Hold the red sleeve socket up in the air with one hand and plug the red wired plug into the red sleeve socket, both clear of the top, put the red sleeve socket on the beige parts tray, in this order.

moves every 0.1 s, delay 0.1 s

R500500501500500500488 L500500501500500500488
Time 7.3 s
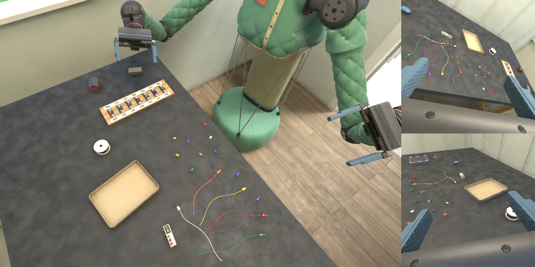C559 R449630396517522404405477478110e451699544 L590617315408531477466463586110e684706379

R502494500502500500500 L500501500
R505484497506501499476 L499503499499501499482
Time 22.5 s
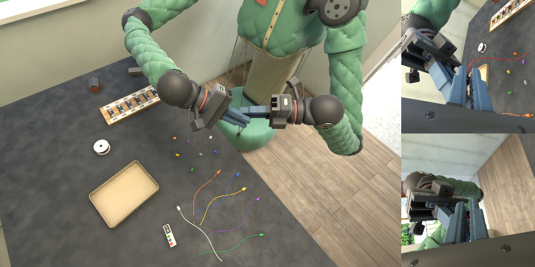C559 R536623332589541482455584470007e441631455 L531623341404523513525595517007e665702362

hold
L502500499
L503500497e498502501
L504500496
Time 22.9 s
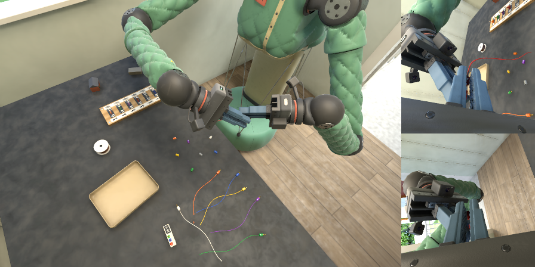C559 R536623332589541482455584470007e441631455 L531623341404523514525595517007e665702362

L504500496
L504500495
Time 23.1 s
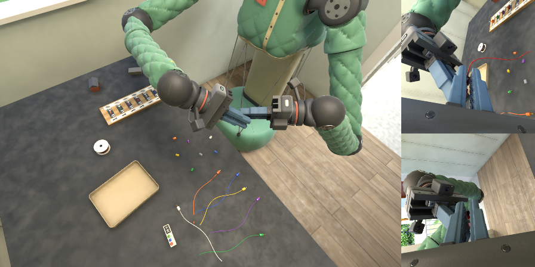C559 R536623332589541482455584470007e441631455 L531624340404523514525595517007e665702363

L504500495
L503500496
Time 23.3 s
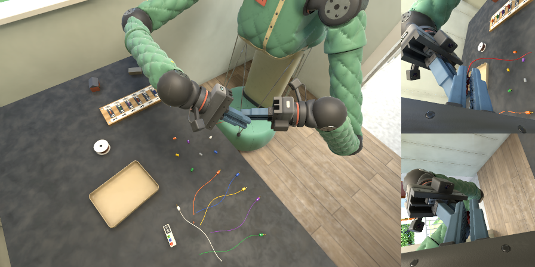C559 R536623332589541482455584470007e441631455 L532624340404523514525595517007e665702363

hold
L501499499
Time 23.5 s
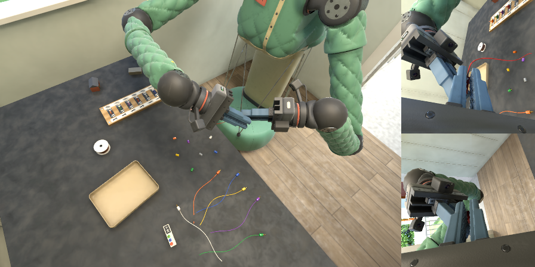C559 R536623331589541482455584470007e441632455 L532624339404523515525595517007e665702363

L499499502
L498500504
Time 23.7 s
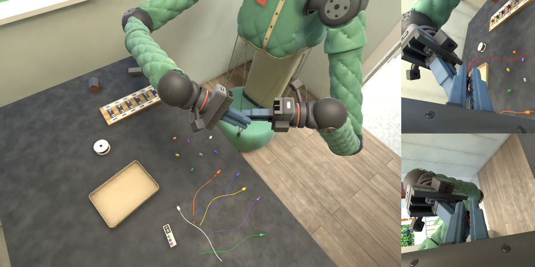C559 R536623332589541482455584470007e441632455 L532624339404523514525595517007e665702363

L497500505
hold
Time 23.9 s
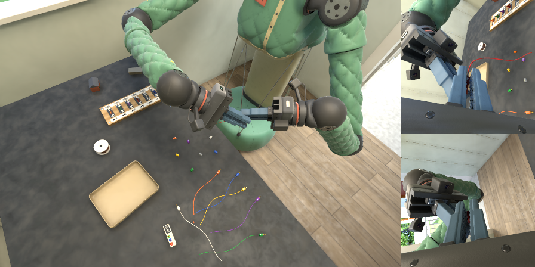C559 R536623332589541482455584470007e441631455 L531624340404523513525595517007e665702363

hold
hold
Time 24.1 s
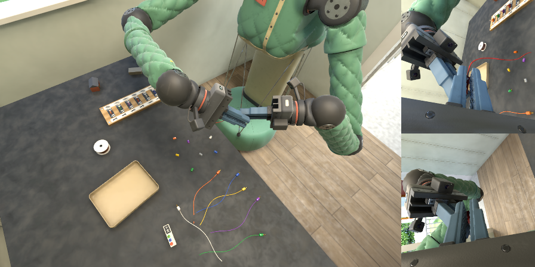C559 R535623332589542483455584470007e440631455 L531624340404523513525595517007e665702363

hold
L500500502
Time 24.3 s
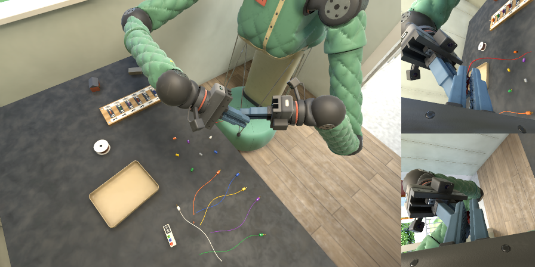C559 R535623332589542483455584470007e440631455 L531624340404523513525595517007e665702363

L501500501500500500510
L501500501500500500507
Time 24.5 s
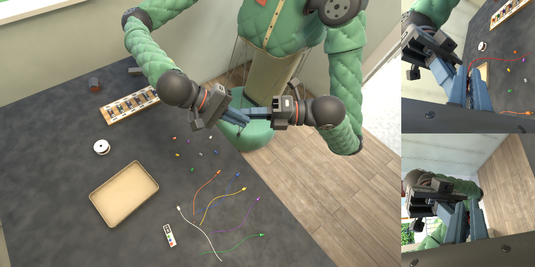C559 R536623332589541483455584470007e440631455 L531624340404523513525595517007e665702363

L500500501
hold
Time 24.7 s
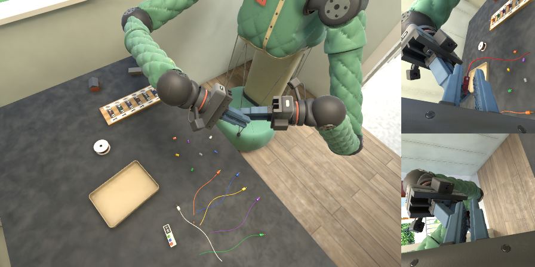C559 R536623332589541483455584470007e441631455 L531624340404523513525595517014e665702363

hold
hold
R494496500 L511497504
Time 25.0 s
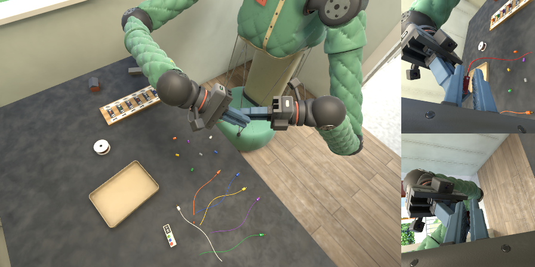C559 R536623332589541483455584470007e441631455 L531624340404523513525595517014e665702363

R485492497 L523493506
R472489491498500503500 L531492505501499500500
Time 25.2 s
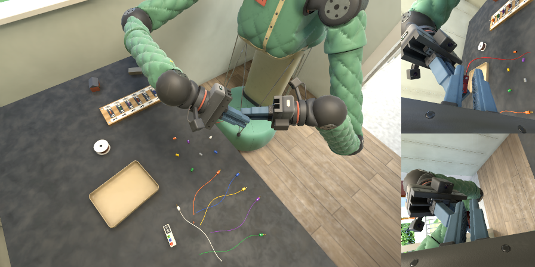C559 R535623332589541483455584470007e440631455 L533623340404523513525595517014e667702363

R459489484495499506500 L534493502504497500500
R453493481493499509500 L526495497507493500500e514503512
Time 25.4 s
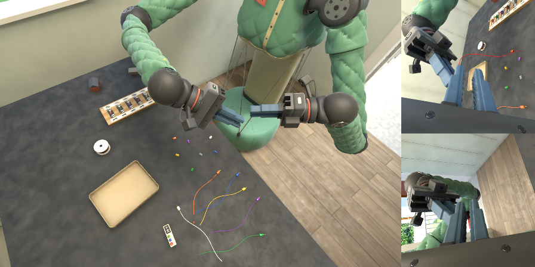C559 R529620330589543482454583469007e440629455 L540621341403523512525595518014e672701365

R451499479491500512500 L517498493510489500500e507504509
R449504478490500514500 L510501490512488499500e504503506
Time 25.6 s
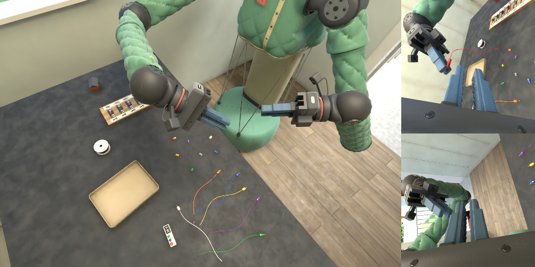C559 R518618326586548481449578465007e439624454 L546620340403523509524594524014e676702367

R451507477490500514500 L505503487512487499500
R453510477490500514500 L502504484512487500500
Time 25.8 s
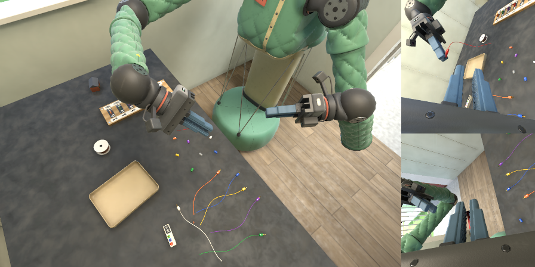C559 R506619321581555477441570459007e439620454 L549620337403523502522591535014e677702369

R452514477489499515500 L500505483513487500500
R454517478489499515500 L497505482513486499500
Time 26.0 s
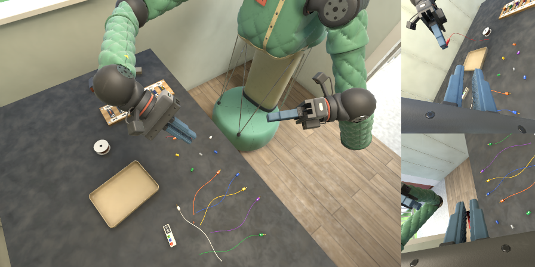C559 R496621316575561474435560454007e439616453 L549621333403524494519587545014e677703370

R456520479490500514500 L495506482512486499500
R457523479489500514500 L495507481512486499500
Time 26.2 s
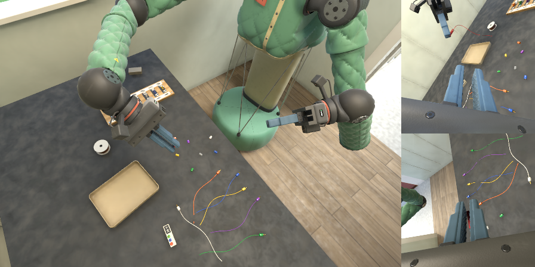C559 R485625311568567470429549449007e440614451 L548622329404526487514582555014e676703369

R460525480490500513500 L494507481513487500500e481504495
R462528481490500513500 L494506481513487500500e479504494
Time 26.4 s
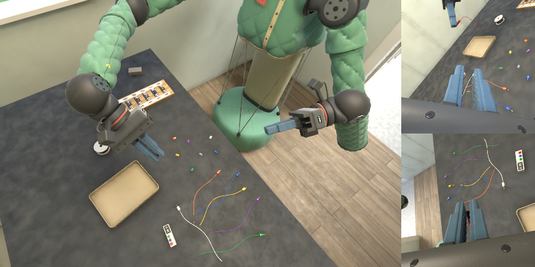C559 R475630307561571465425537446007e441614450 L547624325406528479509576564014e673704368

R463532482490500513500 L494507480512486499500e480502492
R466537483491500513500 L494507479512486499500e480501491
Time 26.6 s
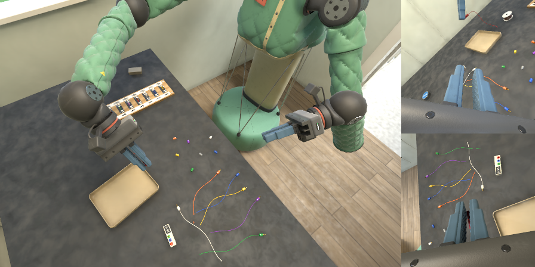C559 R467636302554574460422526443007e442614449 L545625320409531473502569573014e669705367

R469541485491500512500 L495508479512487499500e479501491
R474545487492500510500 L496507480511488499500e480500492
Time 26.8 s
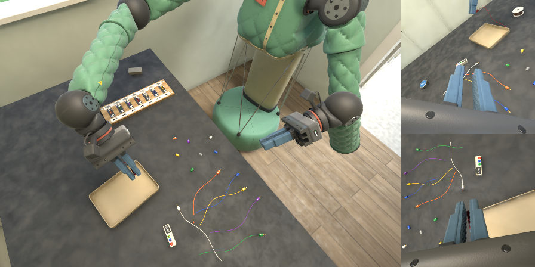C559 R459643299547576455420515442007e443616449 L544627315412535467495562578014e664705366

R479548490494500508500 L497506482511488500500e482499492
R486544493496500505500 L500505485509490500500e487499493
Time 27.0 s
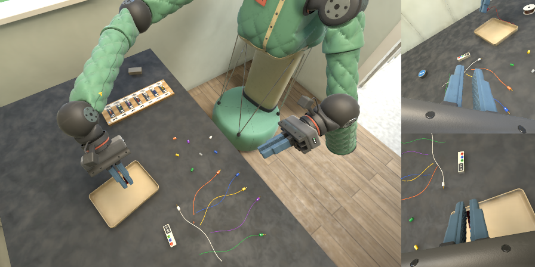C559 R452653296541577451420505441007e444619448 L543628310416539462488555583014e660705364

R493538497 L502503489506493500500e491499494
R497529499 L502502493504495499500e493498496
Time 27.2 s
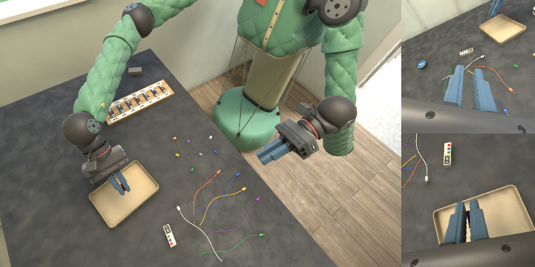C559 R449663294538577449420501440007e445624447 L542629307419542459481548585014e657705363

R499519501 L501501496502497499500
R500509502
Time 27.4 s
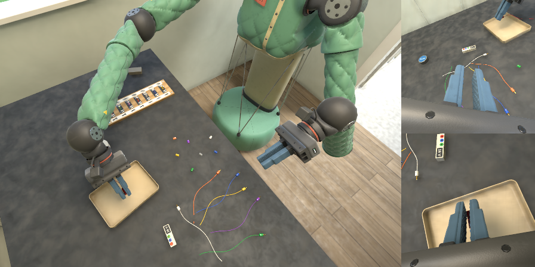C559 R448669293538577449420500440007e446627447 L543630304421544457478546586014e656705362

hold
R500500501
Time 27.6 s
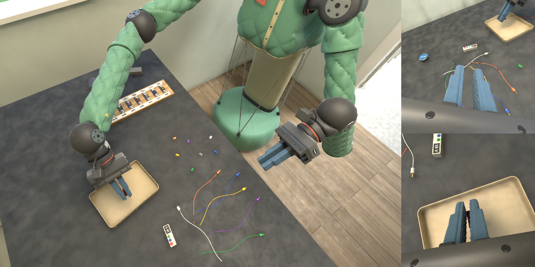C559 R448672293538577449420500441007e447628447 L543630304422544457478545587014e656704362

hold
R500501501
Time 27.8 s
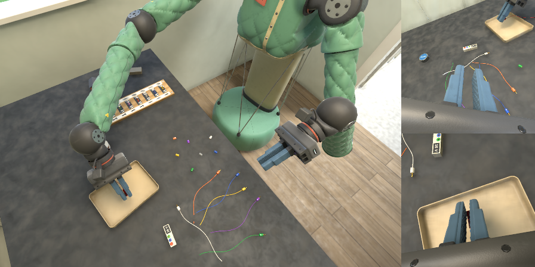C559 R448672293538577449420500441007e447628447 L543630304422544457478545586014e656704362

R500508502
R501516502
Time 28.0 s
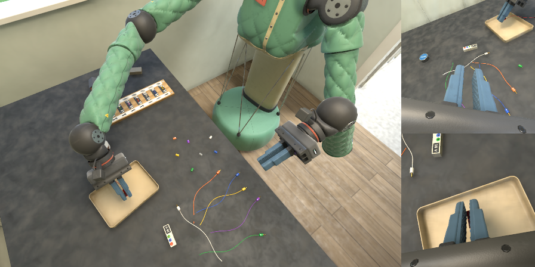C559 R448672293538577449420500441007e447628447 L543630304422544457478545586014e656704362

R501519501
R500519501
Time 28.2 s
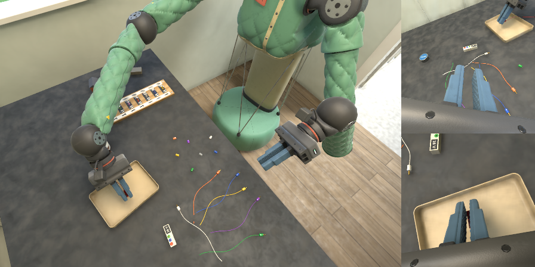C559 R448675293538577449420500441007e447630447 L543630304422544457478545586014e656704362

R500514501
R500508502
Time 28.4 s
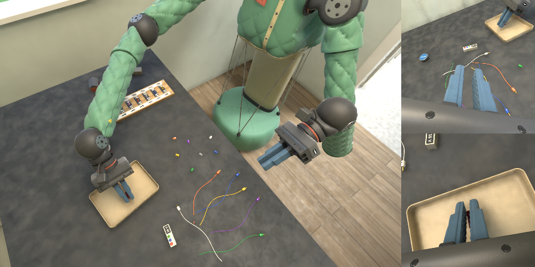C559 R448680293538577449420500441007e448632446 L543630304422544457478545586014e656704362

R501504502
hold
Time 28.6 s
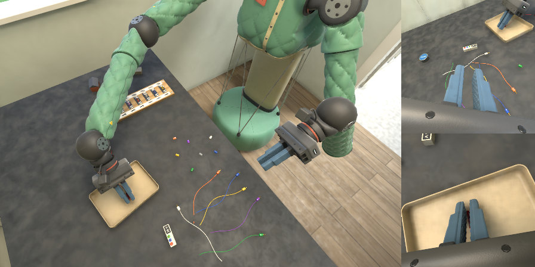C559 R448682293538577449420500441007e449633446 L543630304422544457478545586014e656704362

hold
hold
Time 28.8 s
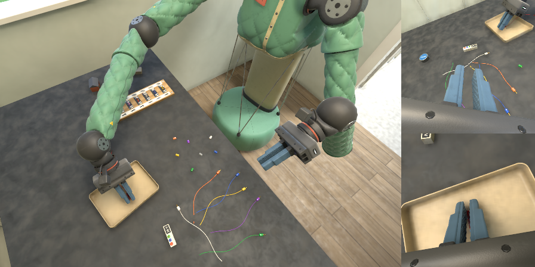C559 R448682293538577449420500441007e449633446 L543630304422544457478545586014e656704362

R500499501500500500513
hold
hold
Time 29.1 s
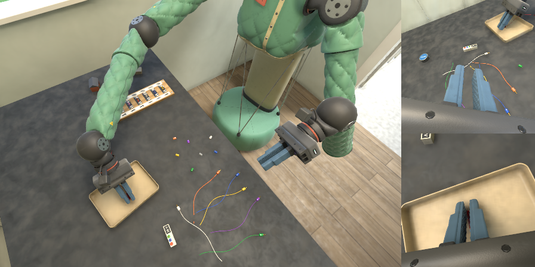C559 R448682293538577449420500441008e449633446 L543630304422544457478545586014e656704362

R500500502
R500495502500500500512
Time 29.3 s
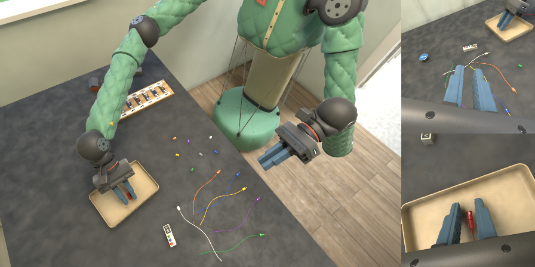C559 R448682293538577449420500441020e449633446 L543630304422544457478545586014e656704362

R499485503
R497473506500500500513
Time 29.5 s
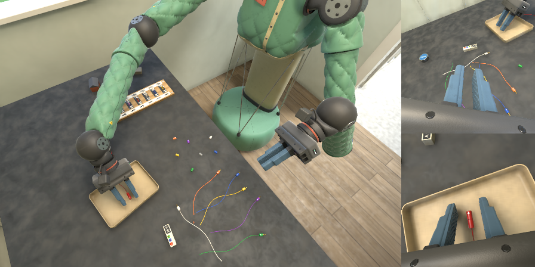C559 R448681293538577449420500441032e449633446 L543630304422544457478545586014e656704362

R493464510
R490461513
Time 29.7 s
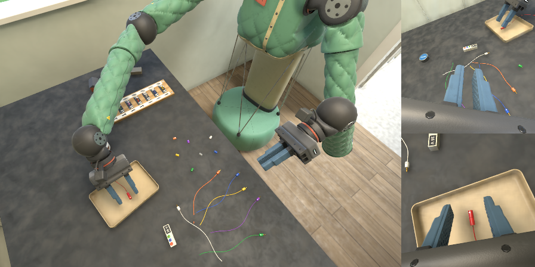C559 R447674295538578449419500441045e447630447 L543630304422544457478545586014e656704362

R490466514
R492473512
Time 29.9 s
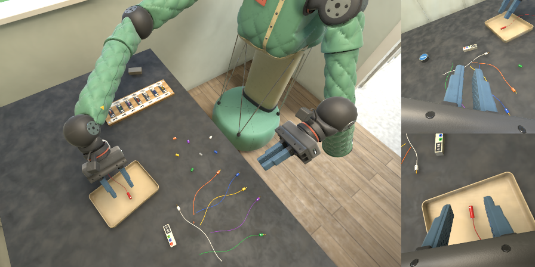C559 R445665298537577449419500441045e443626450 L543630304422544457478545586014e656704362

R495480508
R497487505
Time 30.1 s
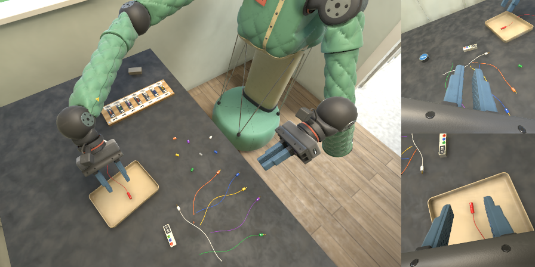C559 R443660300538577449419500441045e441624453 L543630304422544457478545586014e656704362

R498494503
hold
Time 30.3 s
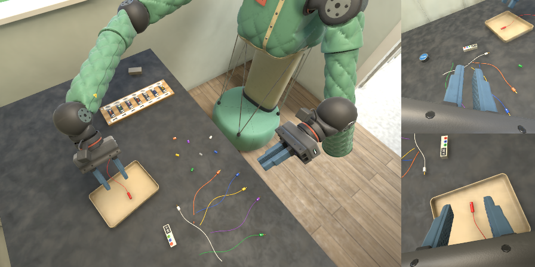C559 R443658300538577449419500441045e440622453 L543630304422544457478545586014e656704362

hold
hold
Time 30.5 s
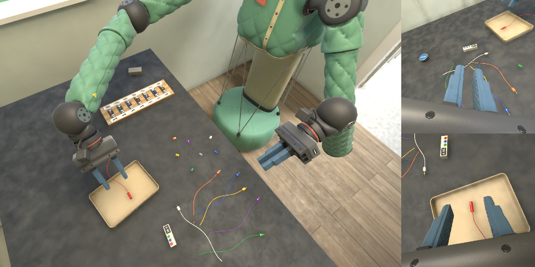C559 R443658300538577449419500441045e440622453 L543630304422544457478545586014e656704362

hold
hold
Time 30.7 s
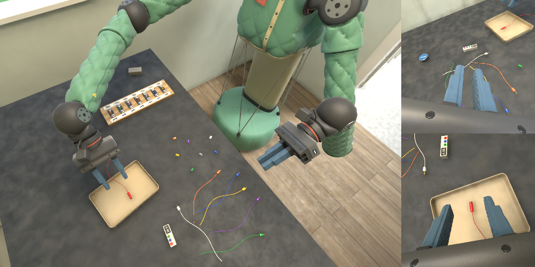C559 R443658300538577449419500441045e440622453 L543630304422544457478545586014e656704362

R500500502
hold
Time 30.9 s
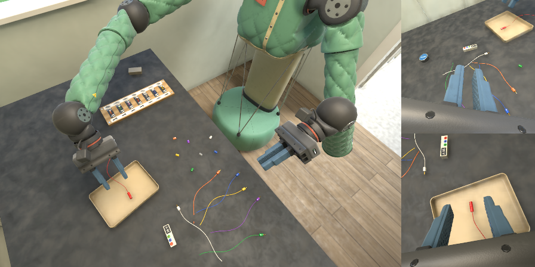C559 R443658300538577449419500441045e440622453 L543630304422544457478545586014e656704362

hold
hold
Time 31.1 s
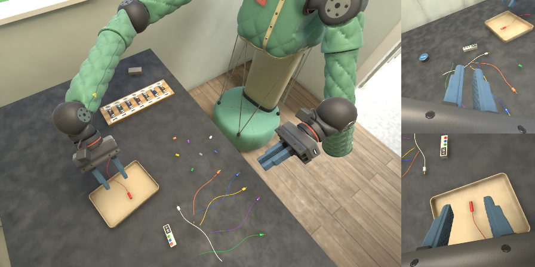C559 R443658300538577449420500441045e440622454 L543630304422544457478545586014e656704362

hold
hold
